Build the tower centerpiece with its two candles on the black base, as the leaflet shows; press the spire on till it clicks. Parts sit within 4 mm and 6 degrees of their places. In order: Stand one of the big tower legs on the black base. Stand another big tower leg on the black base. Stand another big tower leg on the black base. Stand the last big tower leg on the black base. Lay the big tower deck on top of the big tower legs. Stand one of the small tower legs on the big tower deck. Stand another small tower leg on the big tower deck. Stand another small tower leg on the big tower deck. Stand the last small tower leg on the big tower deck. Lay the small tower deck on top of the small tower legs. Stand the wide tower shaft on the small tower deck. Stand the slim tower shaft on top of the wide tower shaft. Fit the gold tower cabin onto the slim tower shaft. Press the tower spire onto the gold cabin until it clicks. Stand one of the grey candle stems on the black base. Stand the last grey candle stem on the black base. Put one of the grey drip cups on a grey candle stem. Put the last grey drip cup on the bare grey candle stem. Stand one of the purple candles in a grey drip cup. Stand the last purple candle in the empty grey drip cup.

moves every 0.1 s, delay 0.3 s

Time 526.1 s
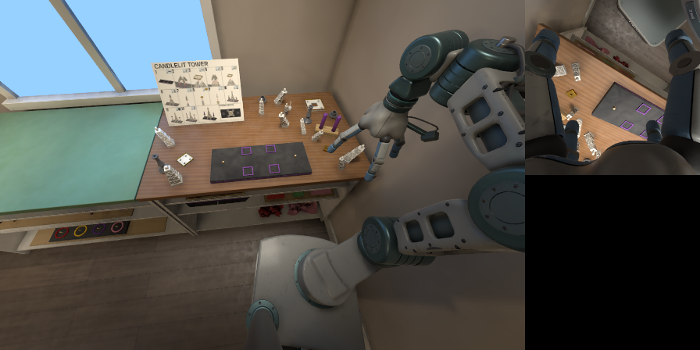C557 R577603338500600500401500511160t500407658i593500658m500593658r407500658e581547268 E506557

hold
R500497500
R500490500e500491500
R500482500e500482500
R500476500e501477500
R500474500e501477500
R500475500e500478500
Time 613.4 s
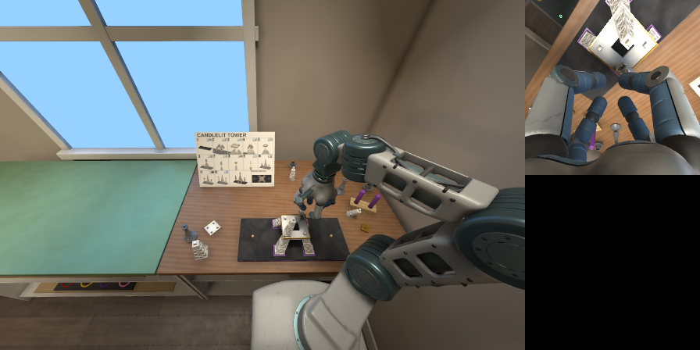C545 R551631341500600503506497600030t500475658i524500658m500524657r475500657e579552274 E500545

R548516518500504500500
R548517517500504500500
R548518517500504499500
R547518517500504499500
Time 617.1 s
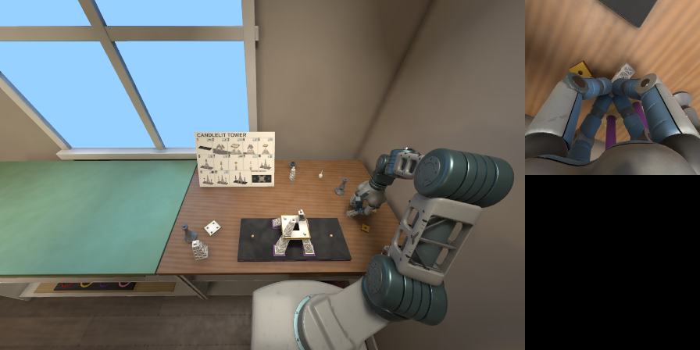C545 R611667362500600500524500597005t500488658i511500658m500513658r487500658e591560307 E500545

Rt500527479i460500466m500460466r540500467
Rt500535471i452500450m500452450r548500451
R499498500t500533472m500453451
R500494500r547500453
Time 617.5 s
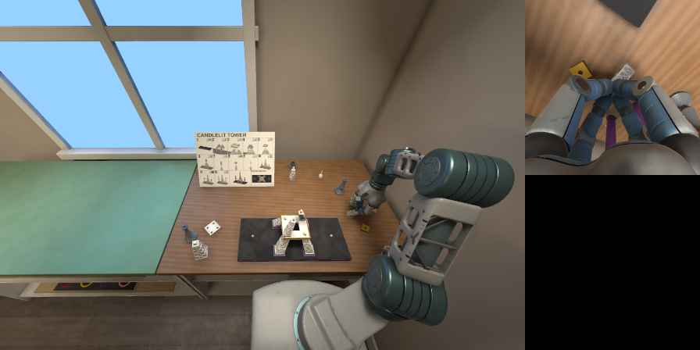C545 R611667362500600500524500597000t500491657i509500657m500510658r489500657e591560307 E500545

R500490500
R500486500t500532474
R500487500
hold
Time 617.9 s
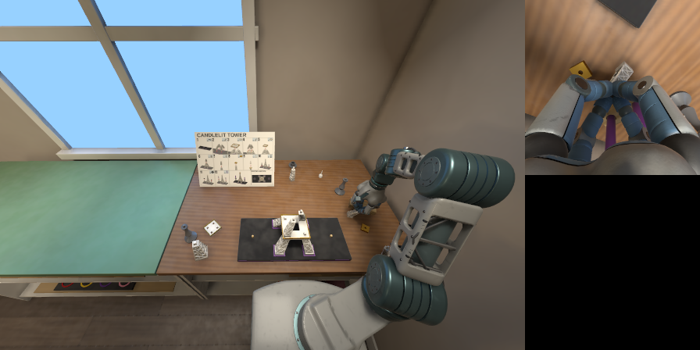C545 R611666362500600500524500597000t500491656i508500657m500510657r490500657e590559306 E500545

hold
hold
R498490500500499500500
R494480500
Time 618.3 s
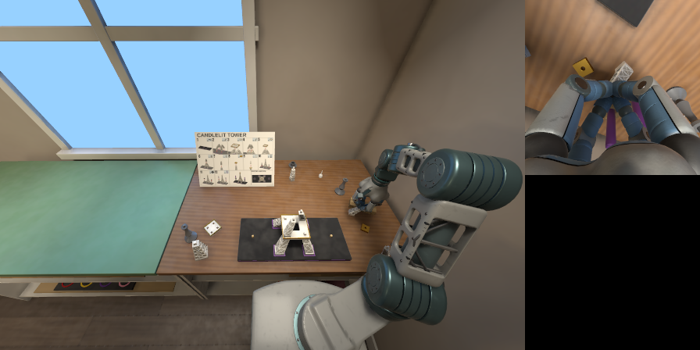C545 R611662362500600500524500597000t500491656i508500657m500510657r490500657e590558304 E500545

R481476501501498500500
R467477501501497500500
R457478501500496500500
R453479501500496501500
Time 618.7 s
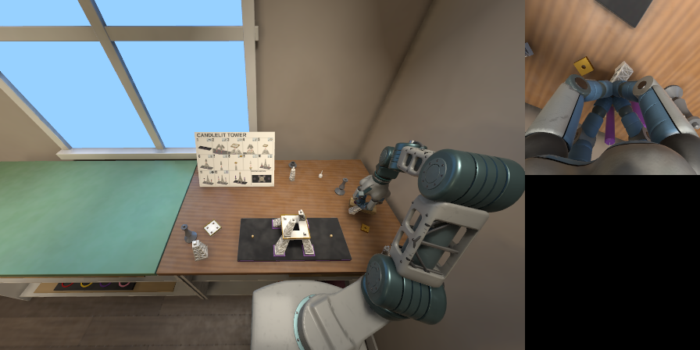C545 R609656362500600500523500597000t500491656i508500657m500510657r490500657e587556301 E500545

R452481502501496501500
R452481502501496500500
R451482502500496500500
R450482501500497501500e491498496
